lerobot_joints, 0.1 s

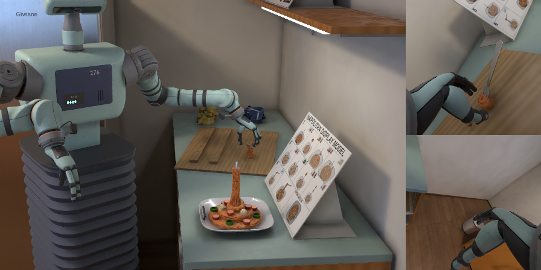R joints 49 67 -47 135 76 -103 105, 419 -203 216, 0 0 -100, 100 0 0, 81, tips 13 -10 103, 18 89 104, 3 90 105. L joints -41 34 50 98 79 -64 7, 106 675 68, 0 0 -100, -81 -59 0, 45, tips 12 -10 105, 18 -68 105, 4 -68 105. Torso joints 306. Base. Camera 1555 -619 752, -76 56 -32, 59 81 0
{"right_j1.pos": 49.1, "right_j2.pos": 66.8, "right_j3.pos": -46.5, "right_j4.pos": 134.5, "right_j5.pos": 76.5, "right_j6.pos": -103.3, "right_j7.pos": 105.0, "right_grip.pos": 100, "right_thumb_x.pos": 12.7, "right_thumb_y.pos": -10.3, "right_thumb_z.pos": 103.3, "right_index_x.pos": 17.8, "right_index_y.pos": 89.0, "right_index_z.pos": 104.3, "right_middle_x.pos": 3.4, "right_middle_y.pos": 89.6, "right_middle_z.pos": 105.3, "left_j1.pos": -40.6, "left_j2.pos": 33.9, "left_j3.pos": 50.5, "left_j4.pos": 97.6, "left_j5.pos": 79.0, "left_j6.pos": -64.2, "left_j7.pos": 6.6, "left_grip.pos": 56, "left_thumb_x.pos": 12.2, "left_thumb_y.pos": -10.4, "left_thumb_z.pos": 104.5, "left_index_x.pos": 18.1, "left_index_y.pos": -67.8, "left_index_z.pos": 105.4, "left_middle_x.pos": 3.6, "left_middle_y.pos": -68.5, "left_middle_z.pos": 105.3, "t1.pos": 306.1, "forward.pos": 0.0, "left.pos": 0.0, "turn_left.pos": 0.0}

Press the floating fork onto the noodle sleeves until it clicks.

{"right_j1.pos": 49.1, "right_j2.pos": 66.8, "right_j3.pos": -46.5, "right_j4.pos": 134.5, "right_j5.pos": 76.5, "right_j6.pos": -103.3, "right_j7.pos": 105.0, "right_grip.pos": 100, "right_thumb_x.pos": 12.6, "right_thumb_y.pos": -10.3, "right_thumb_z.pos": 103.3, "right_index_x.pos": 17.8, "right_index_y.pos": 89.0, "right_index_z.pos": 104.3, "right_middle_x.pos": 3.4, "right_middle_y.pos": 89.6, "right_middle_z.pos": 105.3, "left_j1.pos": -40.6, "left_j2.pos": 34.0, "left_j3.pos": 50.4, "left_j4.pos": 97.7, "left_j5.pos": 78.9, "left_j6.pos": -64.2, "left_j7.pos": 6.9, "left_grip.pos": 56, "left_thumb_x.pos": 12.4, "left_thumb_y.pos": -10.8, "left_thumb_z.pos": 104.5, "left_index_x.pos": 18.1, "left_index_y.pos": -67.9, "left_index_z.pos": 105.4, "left_middle_x.pos": 3.6, "left_middle_y.pos": -68.6, "left_middle_z.pos": 105.4, "t1.pos": 306.1, "forward.pos": 0.2, "left.pos": -0.2, "turn_left.pos": 0.0}
